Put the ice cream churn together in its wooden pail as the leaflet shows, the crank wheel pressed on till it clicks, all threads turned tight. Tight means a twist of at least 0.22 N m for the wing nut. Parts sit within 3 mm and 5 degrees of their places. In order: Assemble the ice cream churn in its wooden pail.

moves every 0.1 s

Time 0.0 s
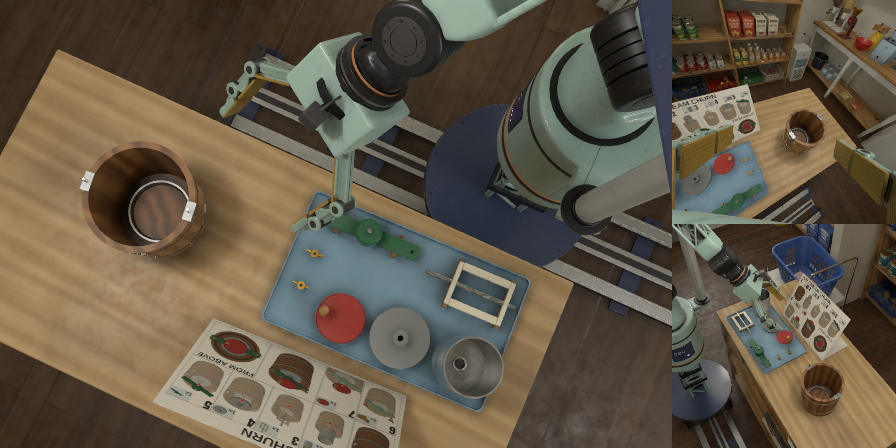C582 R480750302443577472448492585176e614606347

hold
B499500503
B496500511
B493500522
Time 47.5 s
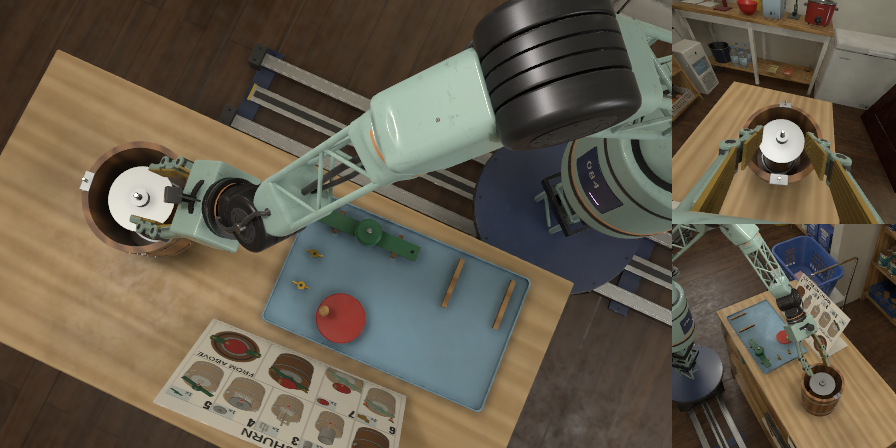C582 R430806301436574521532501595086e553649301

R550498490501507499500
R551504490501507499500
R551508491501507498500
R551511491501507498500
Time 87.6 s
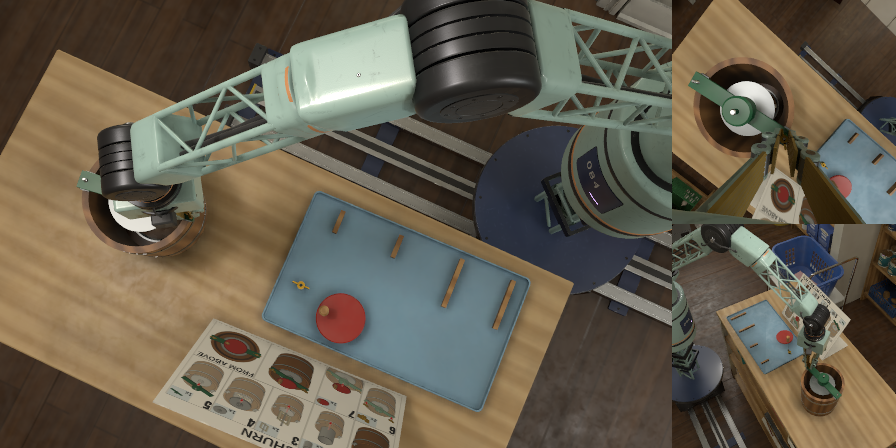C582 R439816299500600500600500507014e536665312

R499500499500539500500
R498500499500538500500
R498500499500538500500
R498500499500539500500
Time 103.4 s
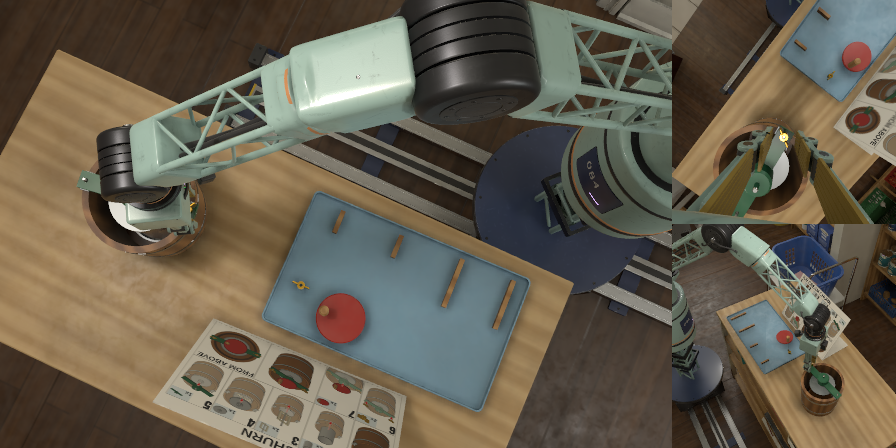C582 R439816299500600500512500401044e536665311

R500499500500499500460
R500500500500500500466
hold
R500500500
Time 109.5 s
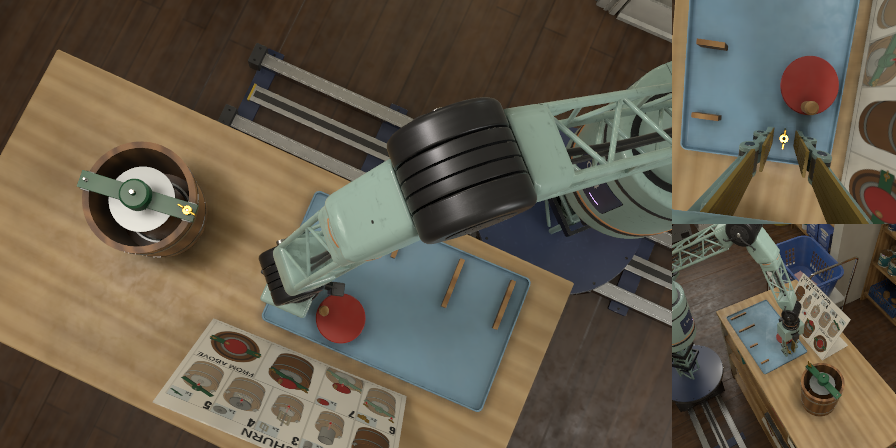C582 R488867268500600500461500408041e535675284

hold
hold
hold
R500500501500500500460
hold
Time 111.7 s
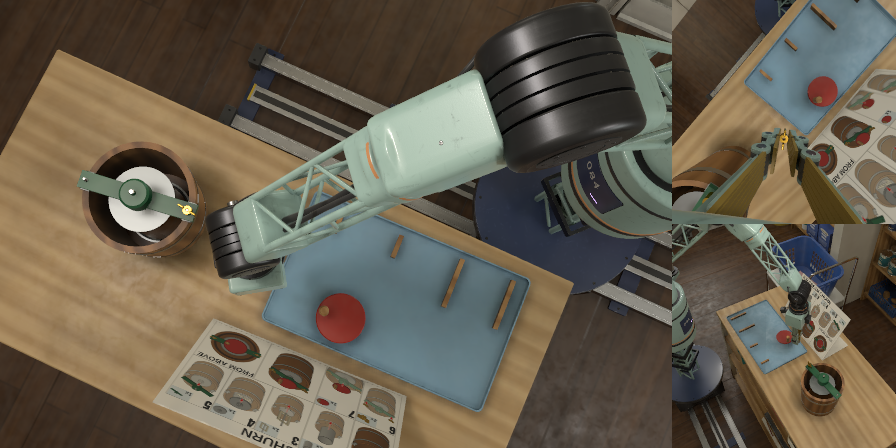C582 R472819275500600500521500402015e552651297

R455463520500473500500
R452468521500473501500
R450473522500473501500
R448478522500472501500
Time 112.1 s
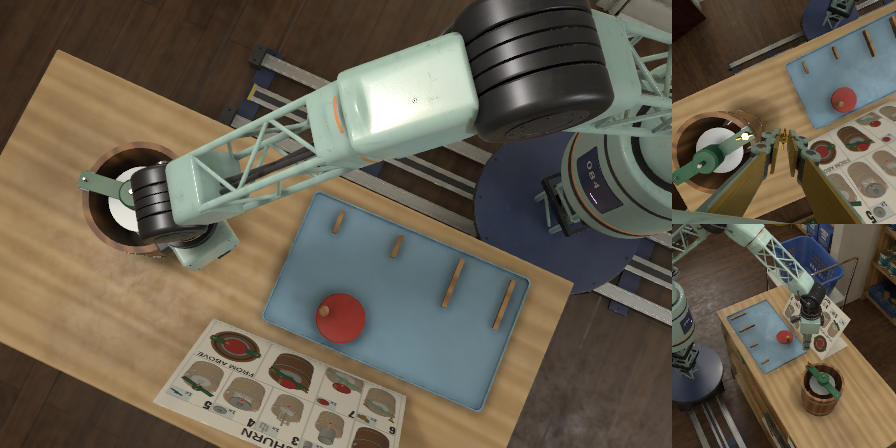C582 R452805285502600499559498419015e548654304

R447481523500472502500
R446484524501473502500
R445488525501474502500
R444493525500474502500
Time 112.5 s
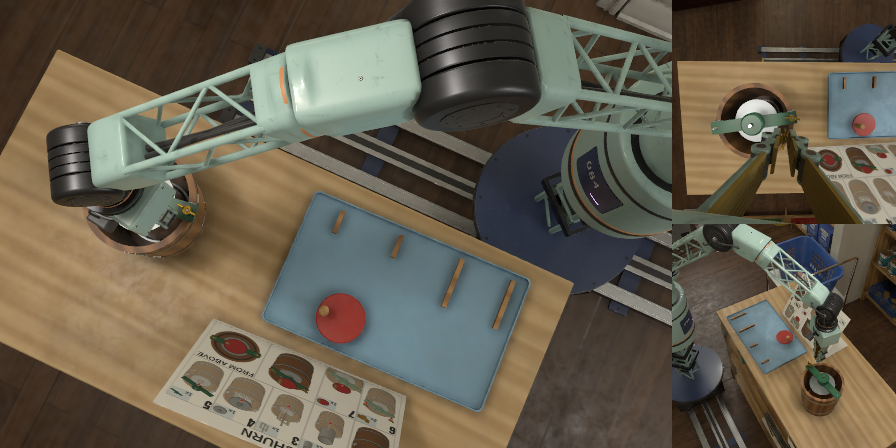C582 R429798296502600500587498450015e536666310

R444497525500474502500
R444502524500476503500
R446507523500478503500
R451513522500480503500
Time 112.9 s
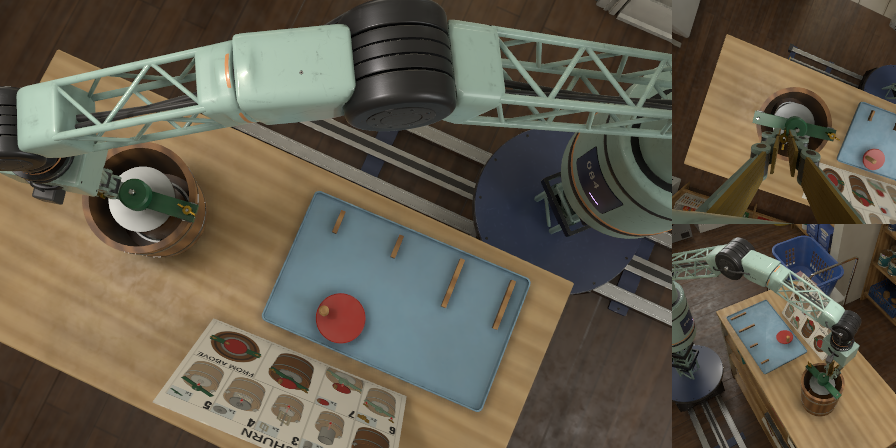C582 R406799306502600500599497484015e521687316

R456518519500483503500
R468521514500487503500
R480521509500491502500
R490517504501495502500
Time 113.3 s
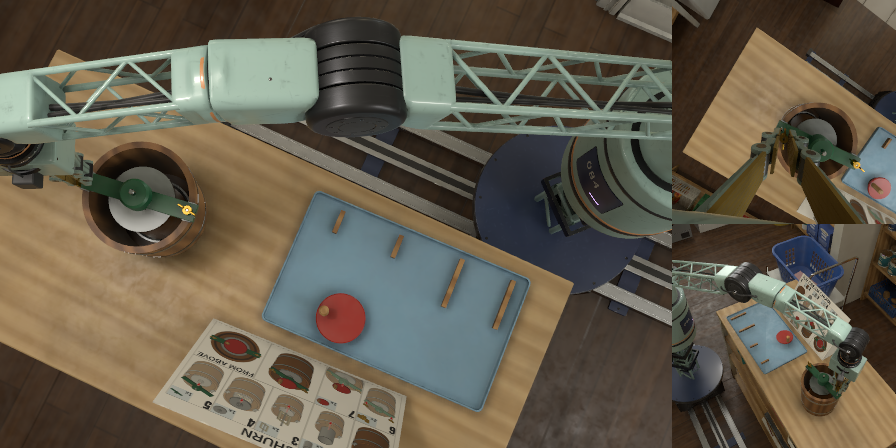C582 R394807312502600499600498501015e510708319

R495513502501497502500
R498506500
R499501500
hold
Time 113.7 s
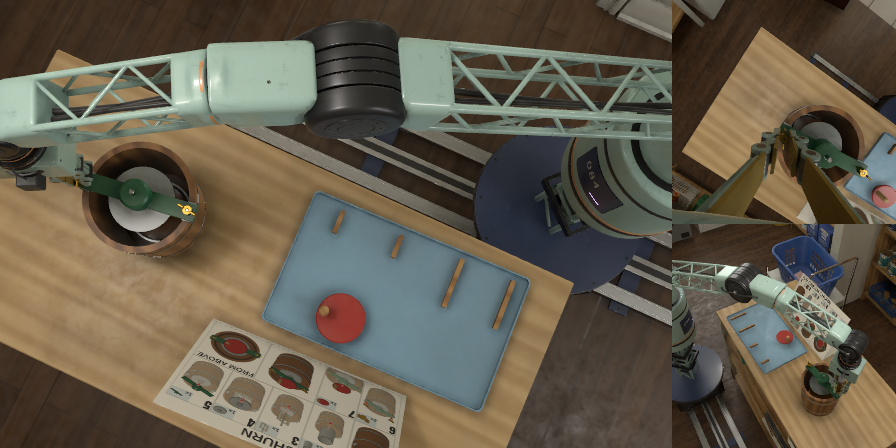C582 R393809312500600500600500503015e510709319

hold
hold
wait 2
R500505501
R500509501
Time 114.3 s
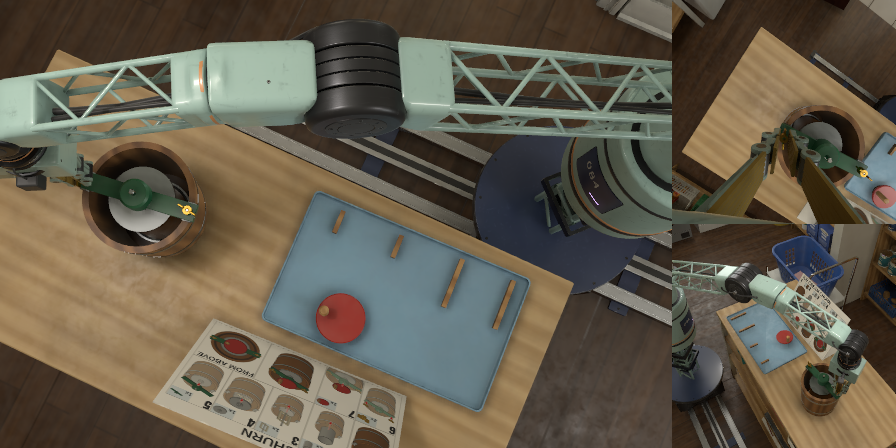C582 R393810312500600500600500503015e510709319

R500510501
R500507501
R500507500
R500507500
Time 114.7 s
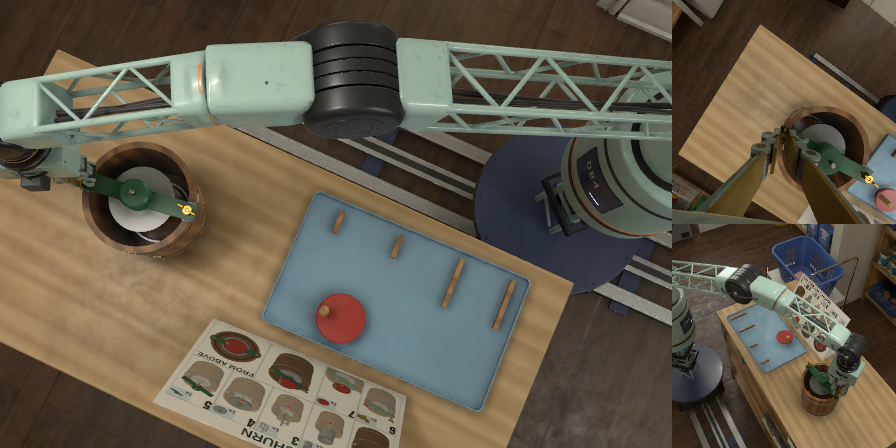C582 R393814313500600500600500503015e510710319

R500506500
R500503500
hold
hold
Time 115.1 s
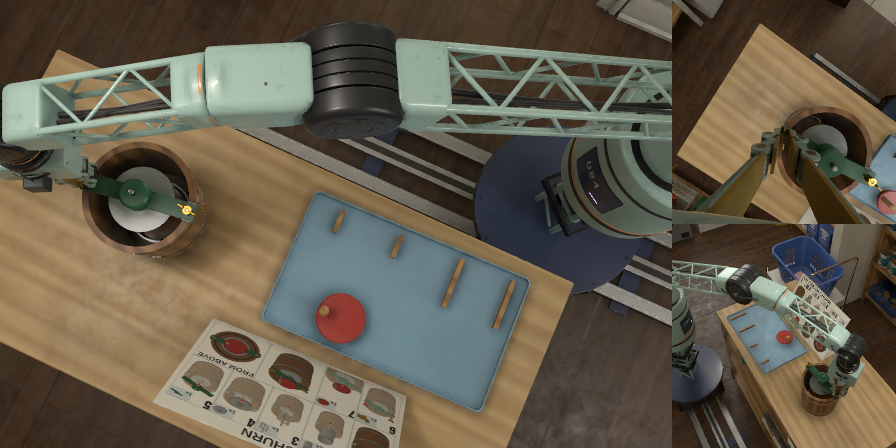C582 R393815313500600500600500503015e509710319

R500501500500517500500
R500501500500534500500
R500501500500540500500
R500501500500540500500
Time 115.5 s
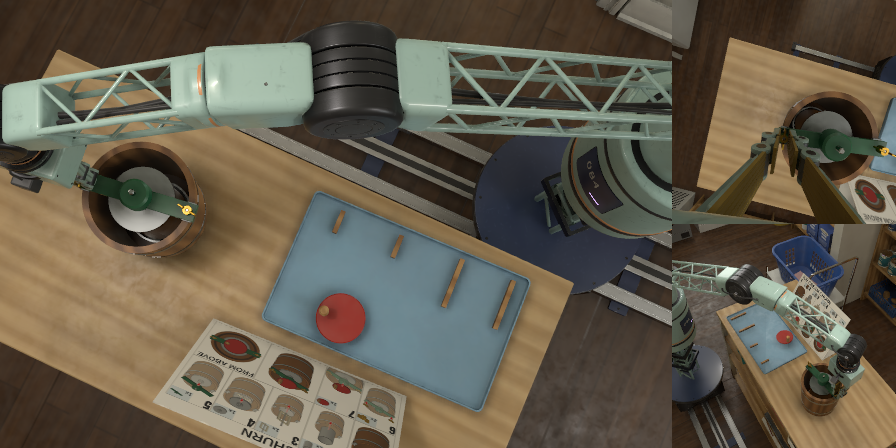C582 R393815313500600500593500463015e509710319

R500501500500540500500
R500501500500540500500
R500501500500540500500
R500501500500540500500
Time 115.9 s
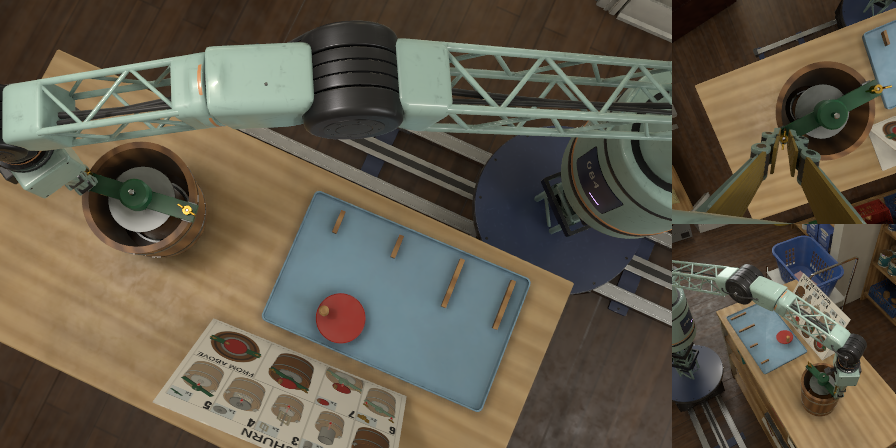C582 R393815313500600500553500415015e509710319

R500501500500540500500
R500501500500540500500
R499501500500540500500
R499501500500540500500
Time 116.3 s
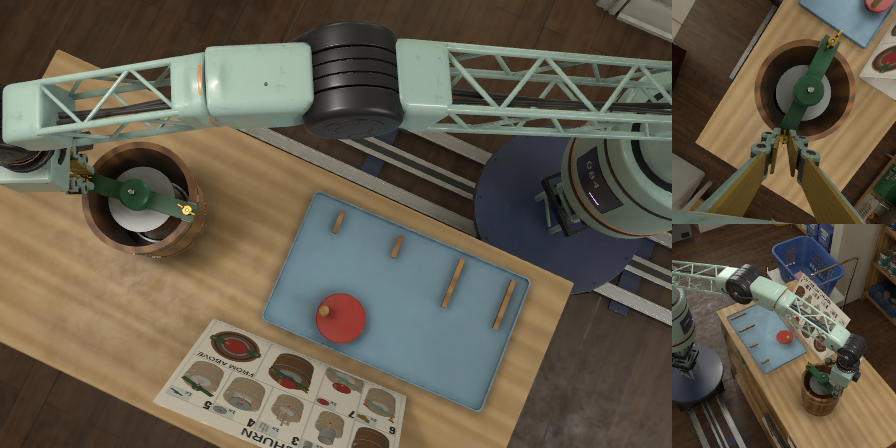C582 R393815313500600500494500400015e509710319

R500501500500540500500
R500501501500540500500
R500501501500540500500
R500501501500540500500
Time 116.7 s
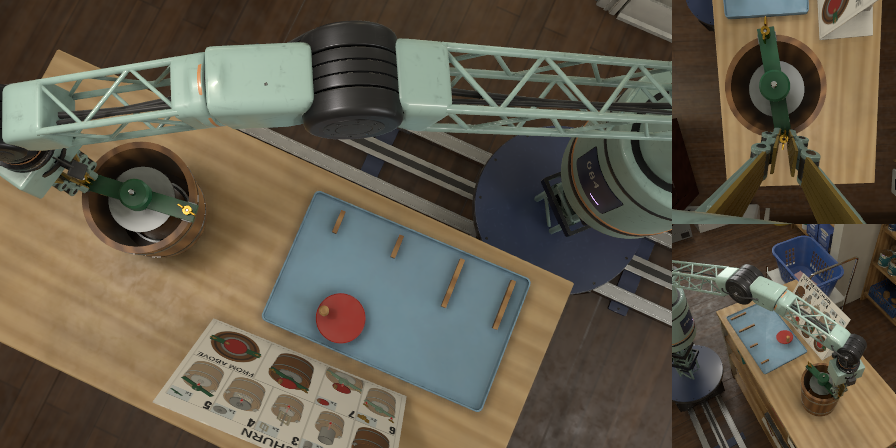C582 R393815313500600500437500423015e509710319

R500501501500540500500
R500501501500540500500
R500501501500540500500
R500501501500540500500
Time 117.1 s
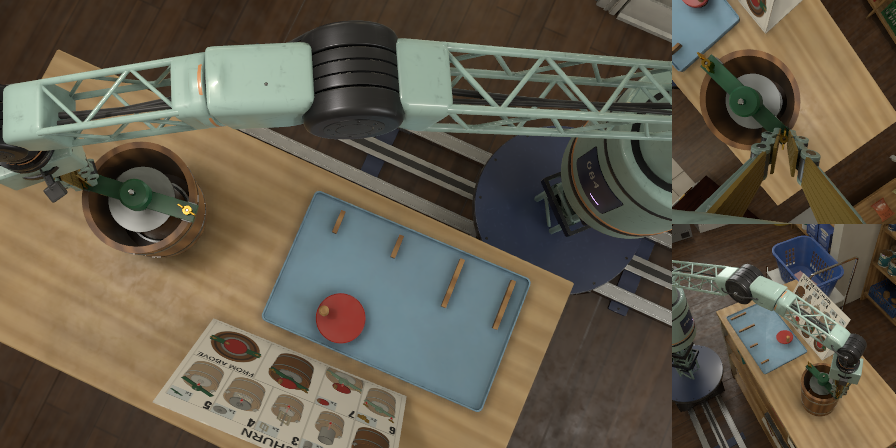C582 R393815312500600500403500474015e510710319

R500501501500540500500
R500501501500540500500
R500501501500540500500
R500501501500540500500
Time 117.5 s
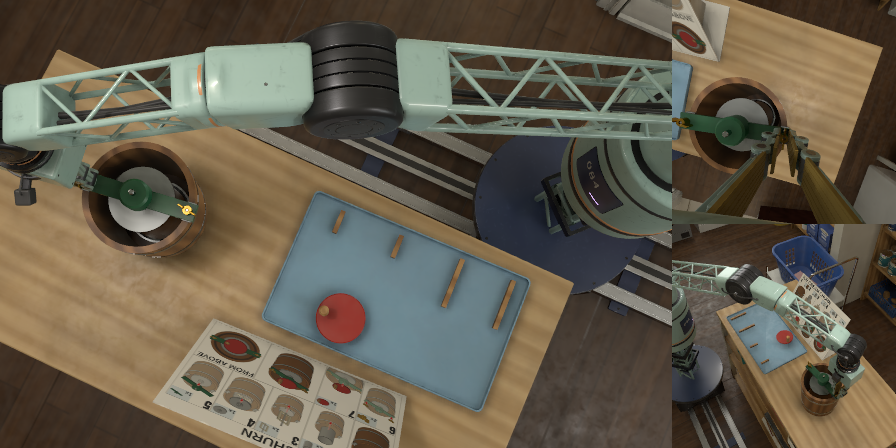C582 R393815312500600500406500535015e510710319

R500501501500540500500
R501501501500540500500
R501501501500540500500
R501501501500540499500
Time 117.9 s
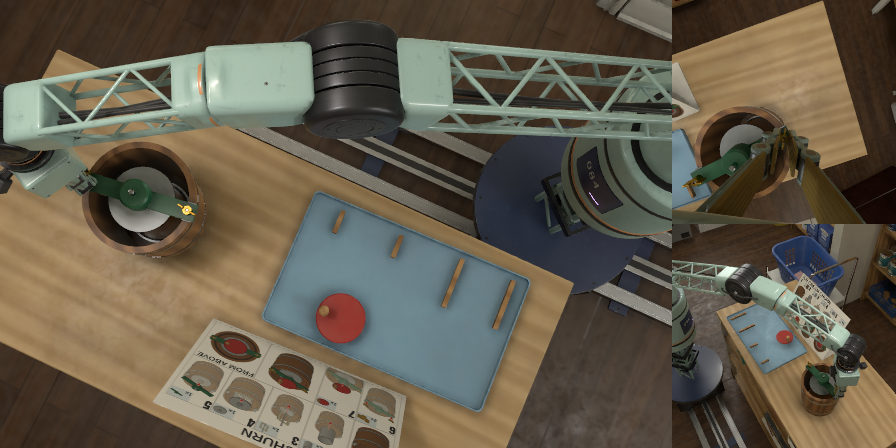C582 R393815313499600500445500583015e510709319

R501501501500533499500
R501501501500520500500
R501501501500510500529
R501501501500504499500
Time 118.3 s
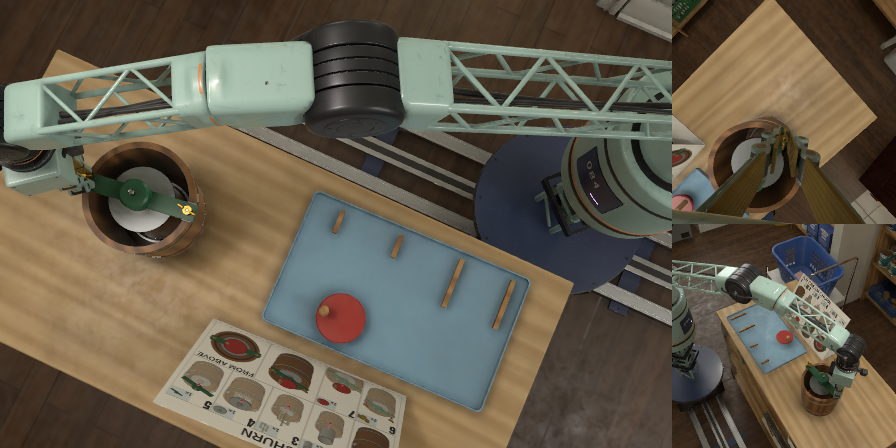C582 R393815313499600500477500597015e510709319

hold
R500499500
R500499500500500500500
hold
R500500500
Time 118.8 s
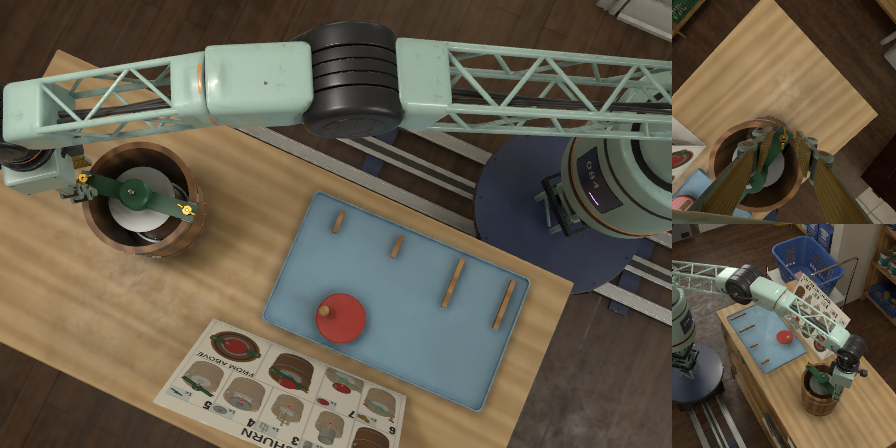C582 R393816313500600500478500598044e509710319

hold
hold
R500500500500483500500
R500500500500466500500
R500500500500461500500
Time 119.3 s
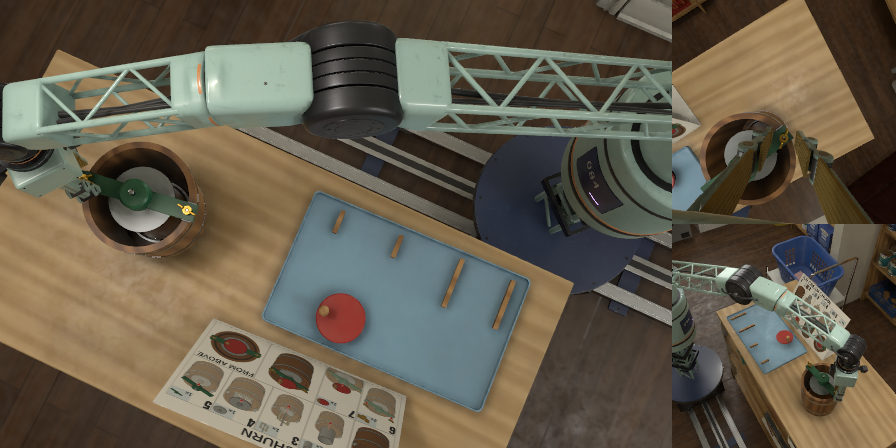C582 R393816313500600500447500585044e509710319

R500500500500461500500
R500500500500461500500
R500500500500461500500
R500500500500461500500
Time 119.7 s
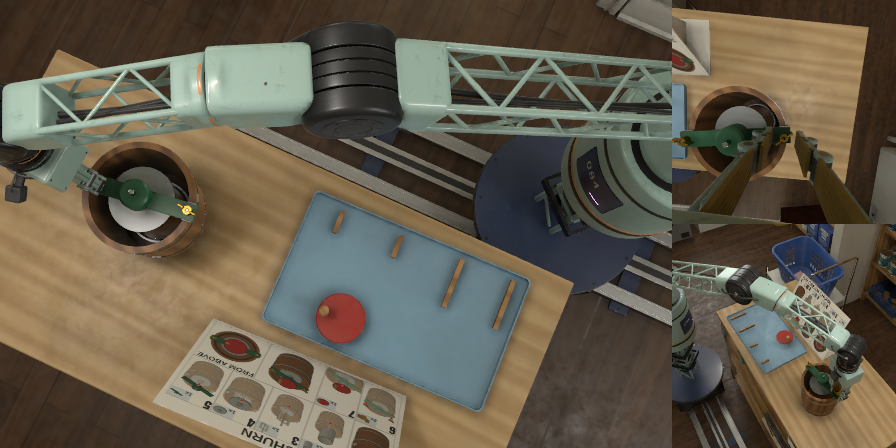C582 R393816313500600500408500539044e509710319

R500500500500461500500
R500500500500462500500
R500500500500462500500
R500500500500461500500
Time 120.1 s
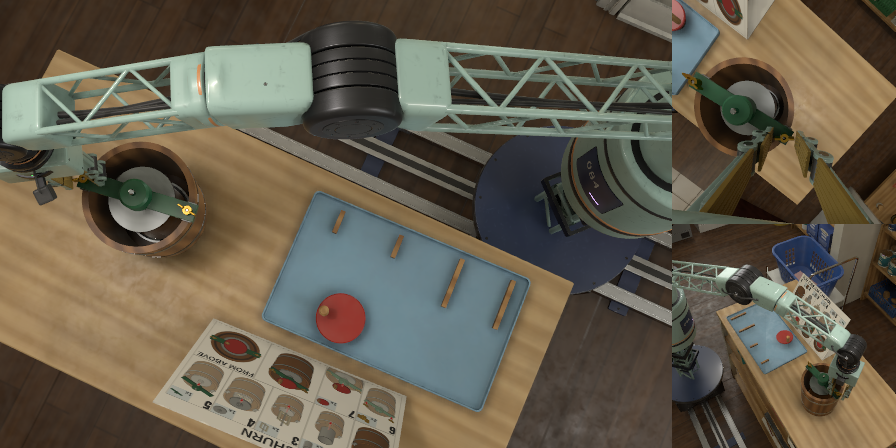C582 R393816313500600500402500480044e509710319

R500500500500461500500
R500500500500461500500
R500500500500461500500
R500500500500461500500
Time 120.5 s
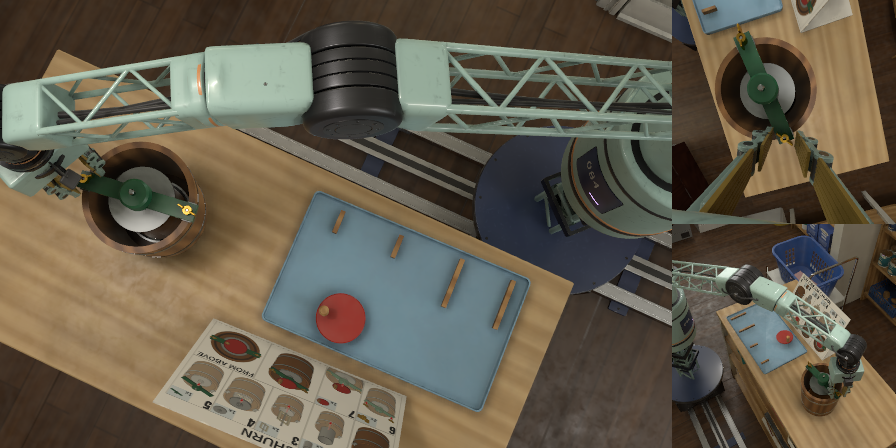C582 R393816313500600500431500428044e509710319

R500500500500461500500
R500500500500462500500
R500500500500461500500
R500500500500461500500
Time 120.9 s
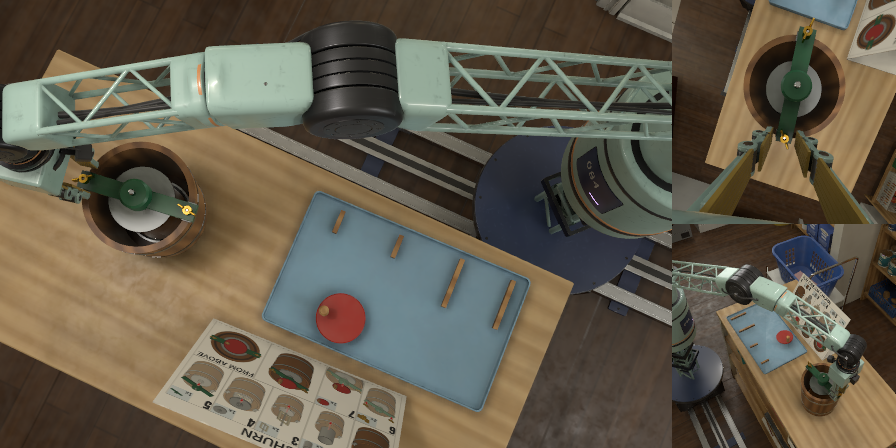C582 R393816313500600500485500401044e509710319

R500500500500462500500
R500500500500461500500
R500500500500461500500
R500500500500462500500
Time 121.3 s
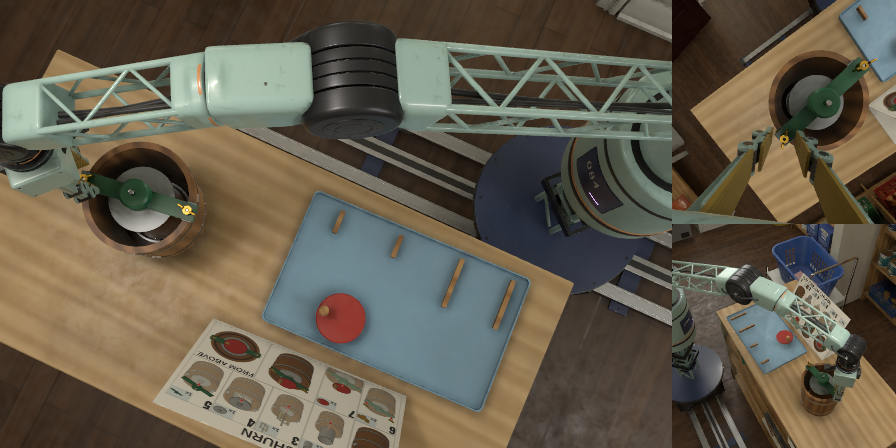C582 R393816313500600500544500410044e509710319

R500500500500462500500
R500500500500461500500
R500500500500461500500
R500500500500461500500
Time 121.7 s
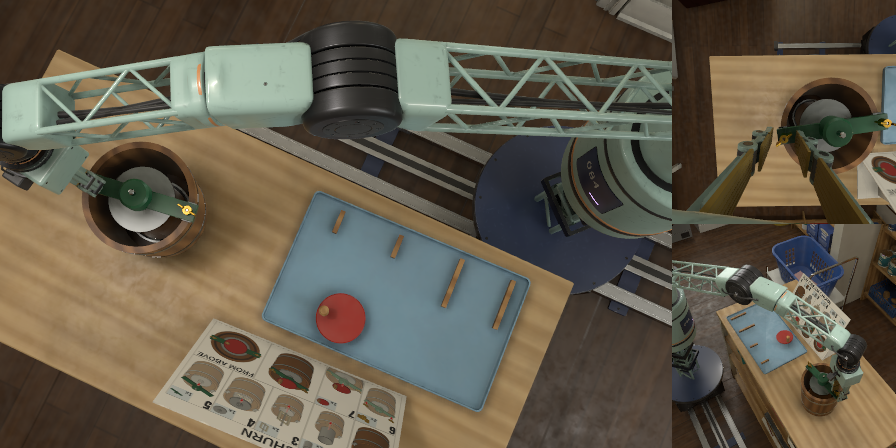C582 R393816313500600500587500451044e509710319

R500500500500461500500
R500500499500462500500
R500500499500462500500
R500500500500461500500
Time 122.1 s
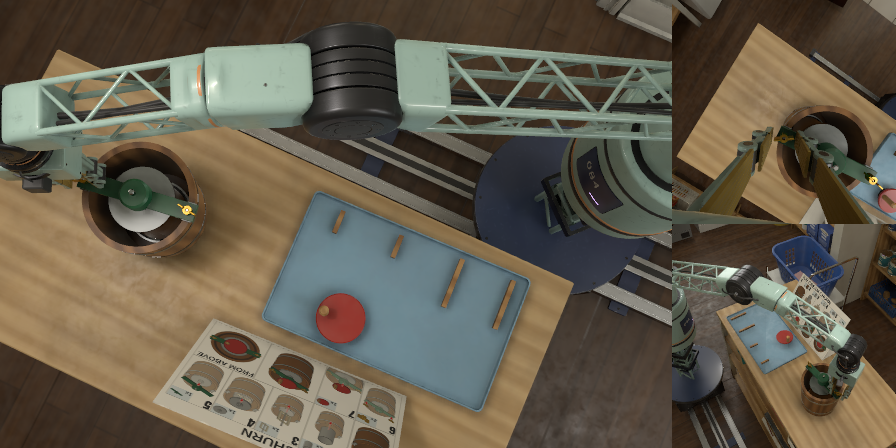C582 R393815313500600500600500509044e509711319

R500501501500461500500
R500501500500461500500
R500500500499461500500
R500499500499461500500
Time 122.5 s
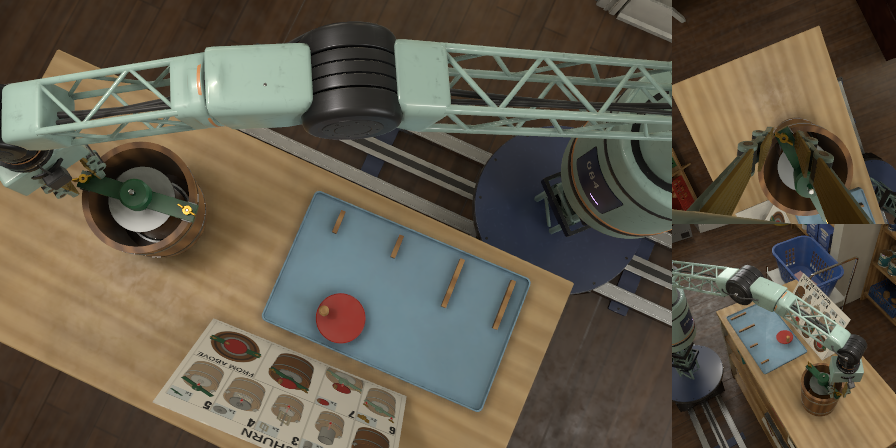C582 R393816313500600500576500565044e509711319

R500500500500462500500
R500501500500462500500
R500500500500465500500
R500500501500477500500
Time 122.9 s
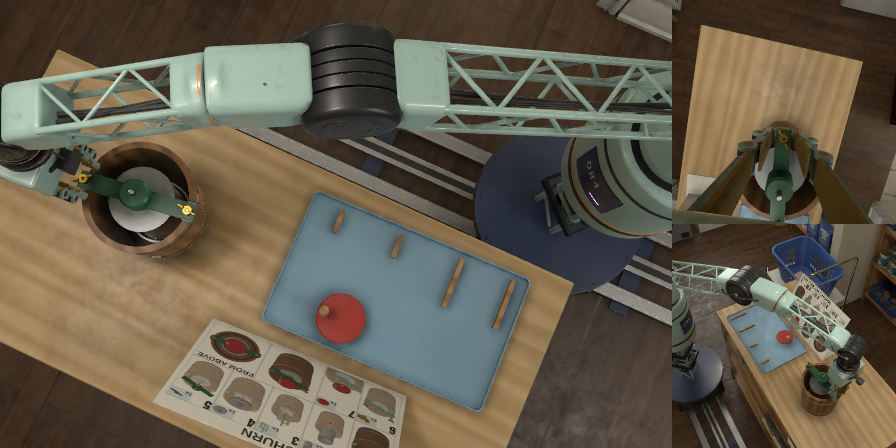C582 R393816313500600500531500595044e509711319

R500500499500489500460
R500500500500496500460
R500500500500499500460
R500500500500500500460
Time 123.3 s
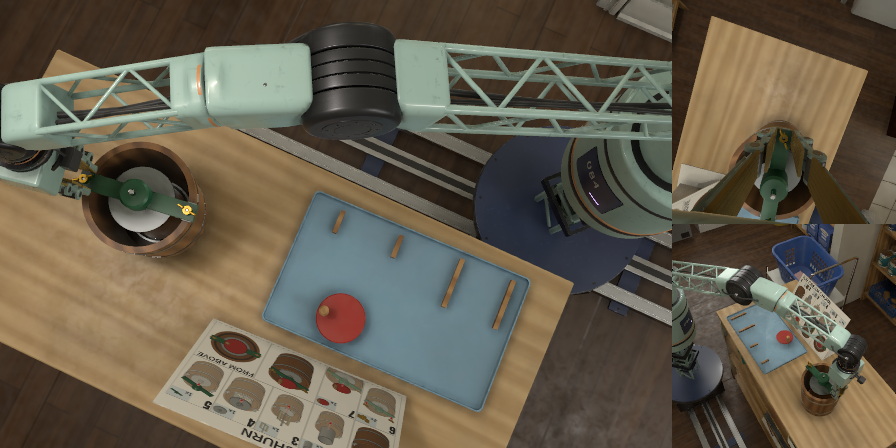C582 R393816313500600500525500597023e509711319

R500500500500500500470
hold
hold
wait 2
R501499500500517500500
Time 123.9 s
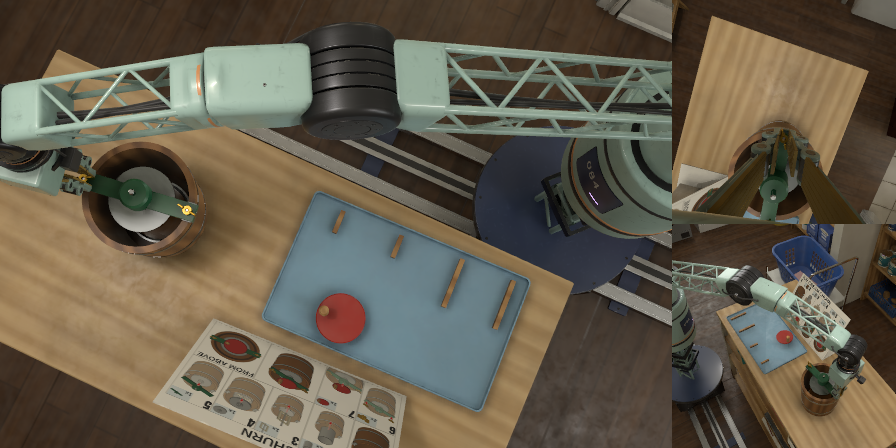C582 R393816313500600500525500597014e509711319

R501499500500534500500
R501499500500539500500
R500499500500539500500
R500499500500539500500
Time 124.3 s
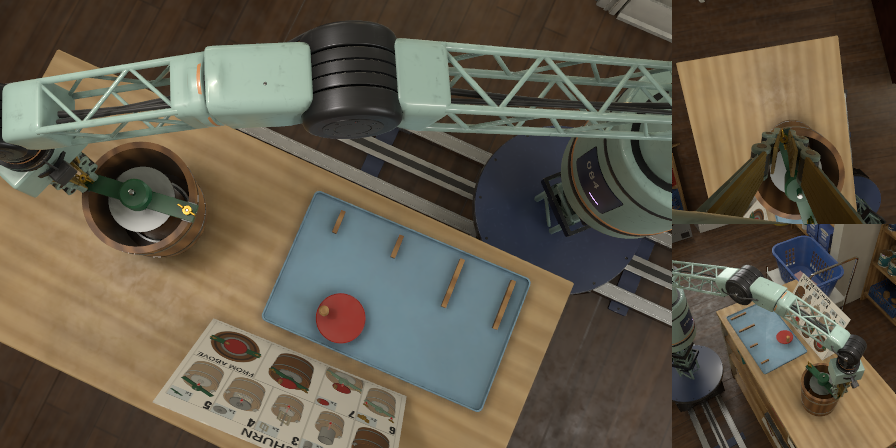C582 R393816313500600500572500569014e509711319

R500499500500540500500
R500499500500539500500
R500499500500539500500
R500499500500539500500
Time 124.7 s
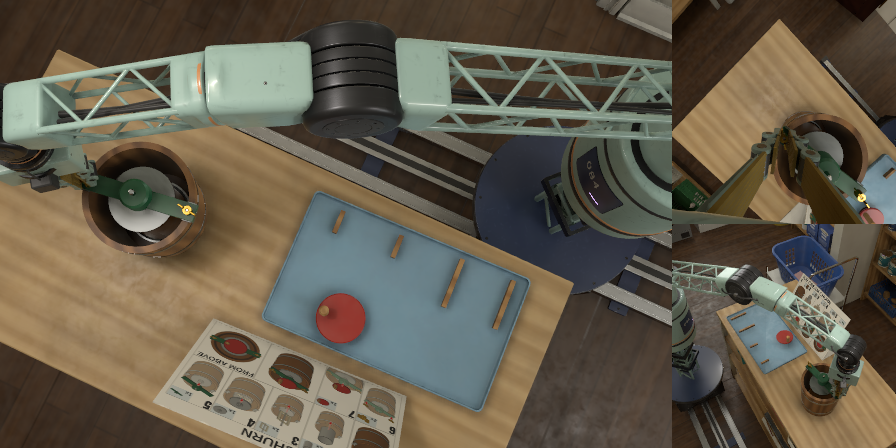C582 R393816313500600500599500515014e509710319

R500499500500539499500
R500499500500539499500
R500499500500539500500
R500499500500539500500
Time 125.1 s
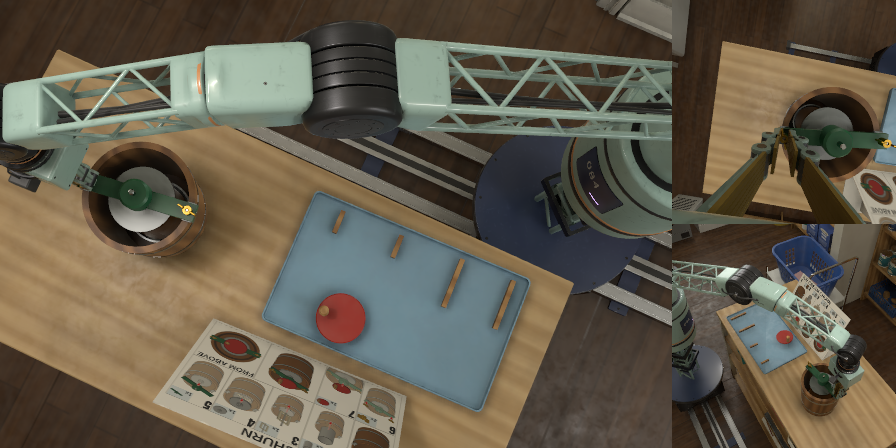C582 R393816313500600500589500455014e509710319

R500499500500538500500
R500499500500538500500
R500499500500539499500
R500499500500539499500
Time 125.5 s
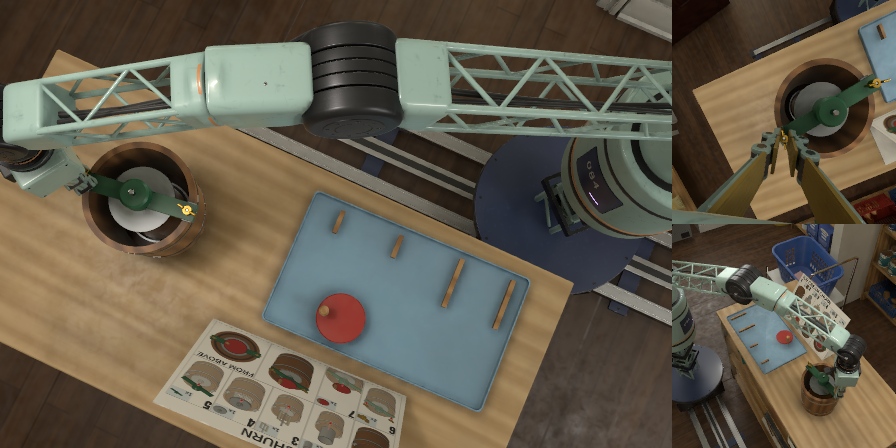C582 R393816313500600500548500413014e509710319

R500499500500539500500
R500499500500539500500
R500499500500539500500
R500499500500539500500
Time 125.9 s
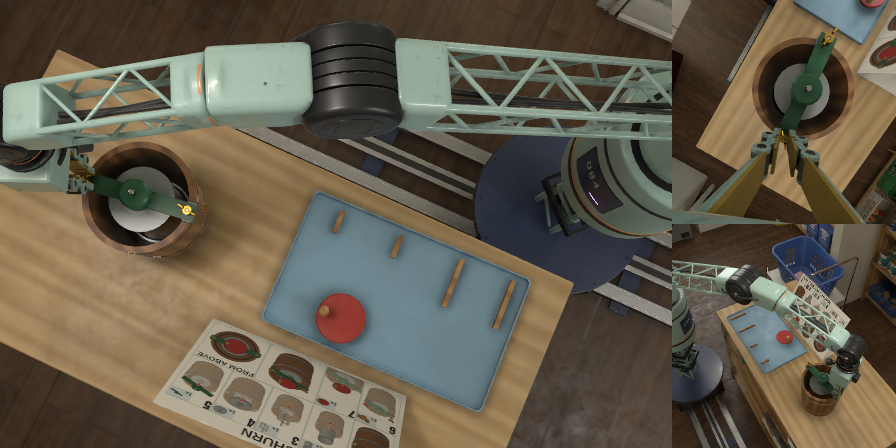C582 R393816313500600500490500401014e509710319

R500499500500539500500
R500499500500539500500
R500499500500539499500
R500499500500539499500
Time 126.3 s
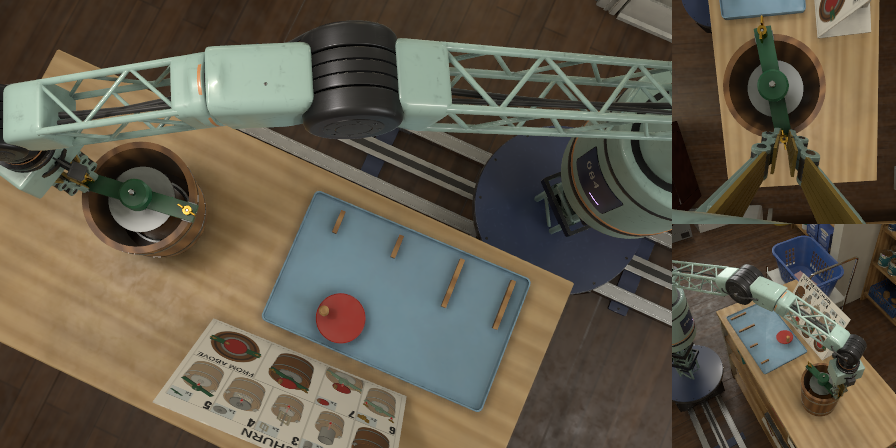C582 R393816313500600500435500424014e509710319

R500499500500539500500
R500499500500539500500
R500499501500539500500
R500499501500539500500
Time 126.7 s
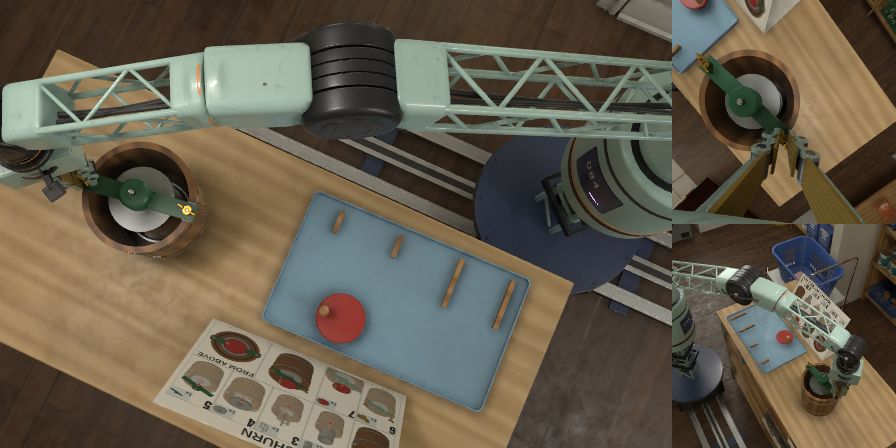C582 R393816313500600500403500475014e509710319

R500499500500539500500
R500499500500539500500
R500499500500539500500
R500499501500538499500
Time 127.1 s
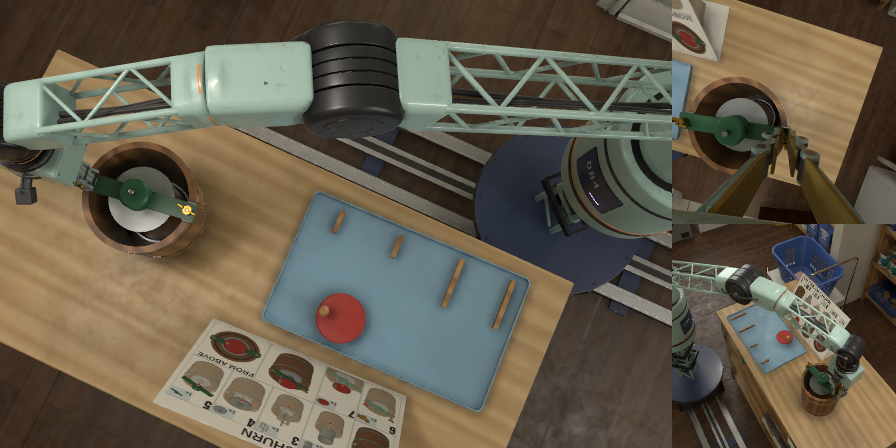C582 R393816313500600500406500535014e509710319

R500499500500538500500
R500499500500539500500
R500499500500539499500
R500499500500539499500
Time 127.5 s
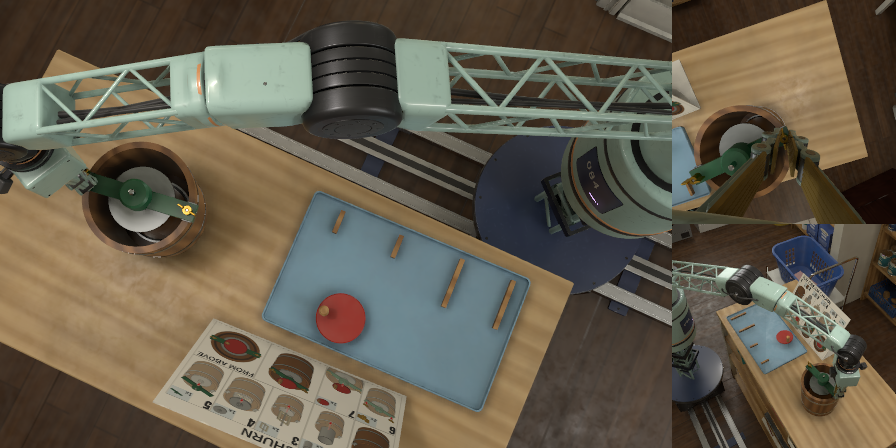C582 R393816313500600500443500582014e509711319

R500499500500535500500
R501499500500523500500
R500499500500511500530
R500499500500505500500
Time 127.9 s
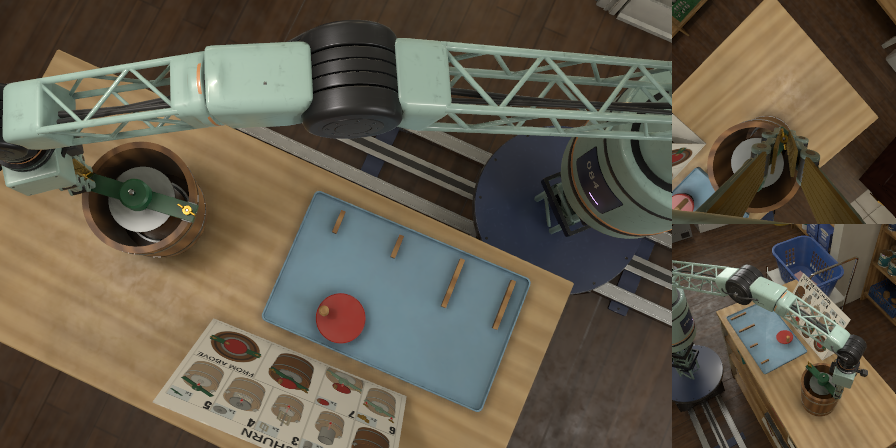C582 R393816313500600500477500597016e509710319

hold
hold
hold
hold
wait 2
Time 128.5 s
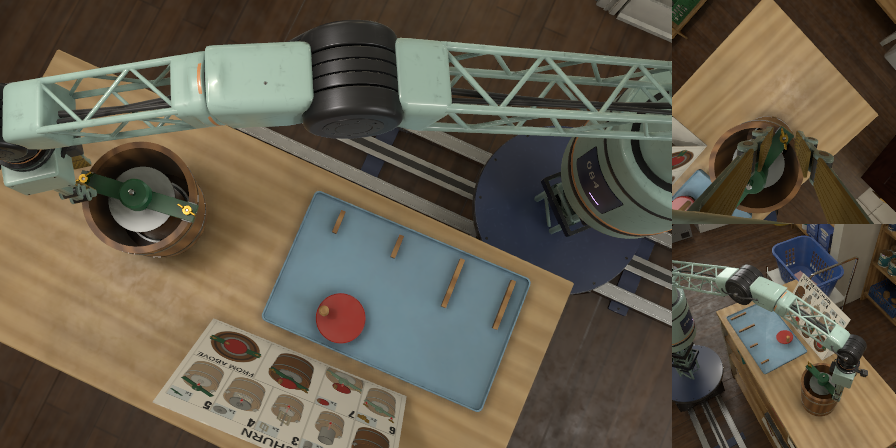C582 R393816313500600500478500598045e509710319

R500500500500483500500
R500500500500467500500
R500500500500461500500
R501500500500461500500
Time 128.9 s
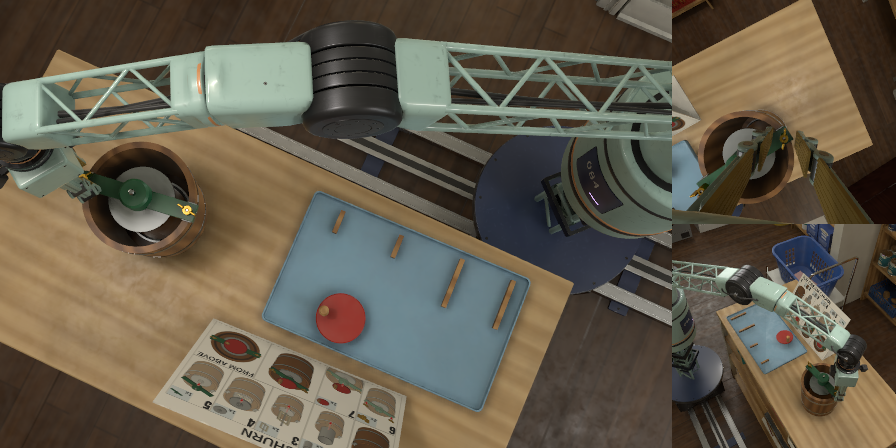C582 R393816313500600500441500581044e509710319

R501500500500461500500
R500500500500462500500
R499500500500462500500
R500500500500461500500
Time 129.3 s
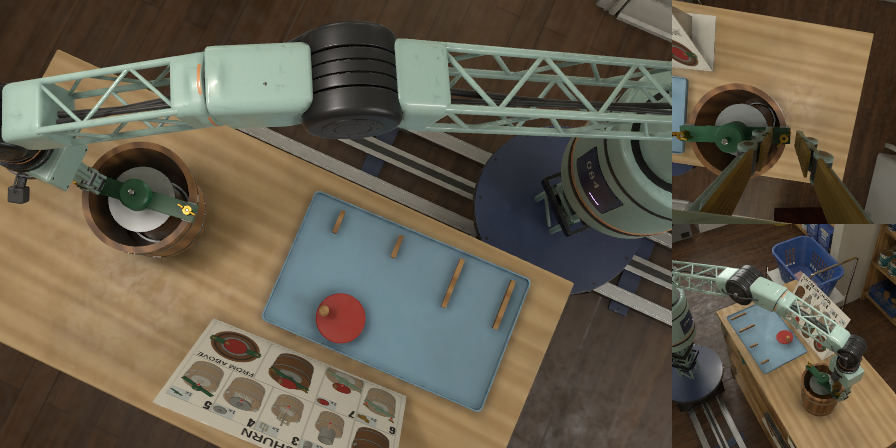C582 R393816313500600500406500534044e509711319

R501500500500461500500
R500500500500462500500
R500500500500462500500
R500500500500461500500
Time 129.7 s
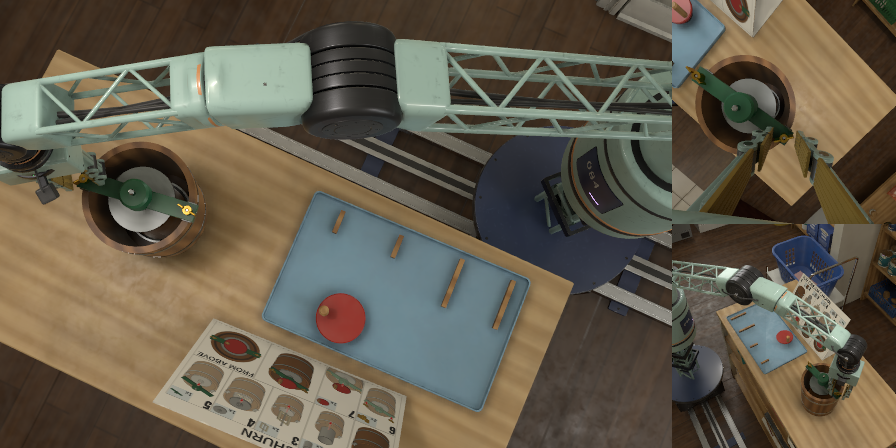C582 R393816313500600500403500474044e509711319

R500500500500461500500
R500500500500462500500
R500501500500462500500
R500500500500461500500
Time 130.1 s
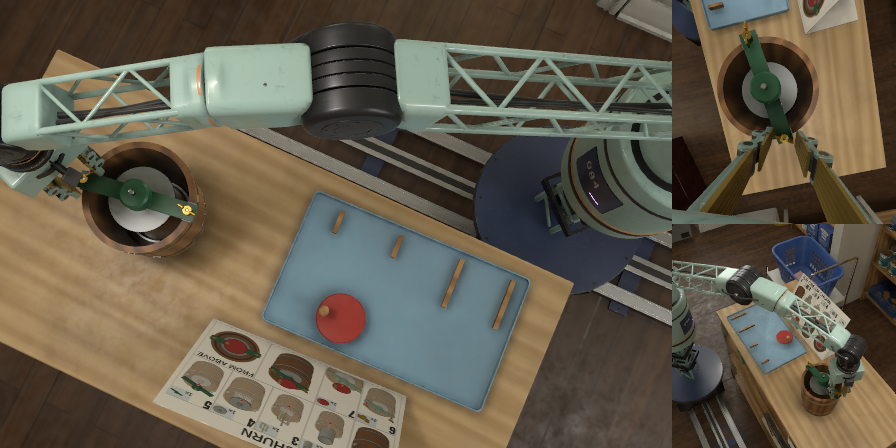C582 R393816313500600500435500424044e509711319

R500500500500462500500
R500500500500462500500
R500500500500462500500
R500500500500462500500
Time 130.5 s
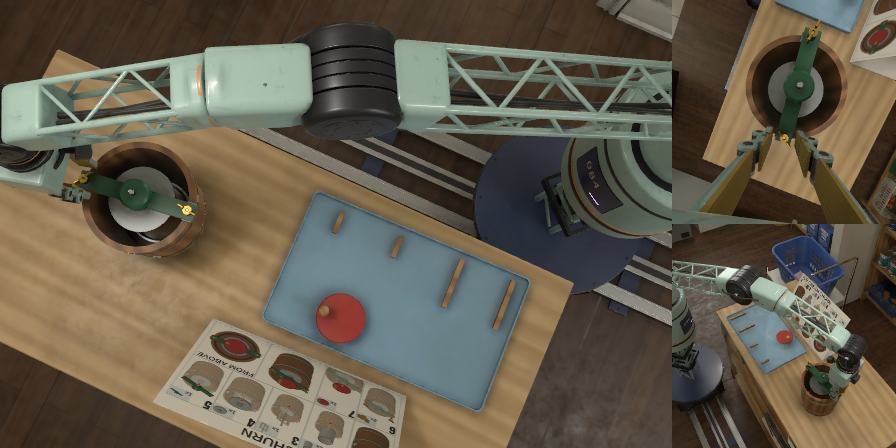C582 R393816313500600500490500401044e509711319

R501500500500461500500
R500500500500461500500
R500500500499461500500
R500500500499462500500
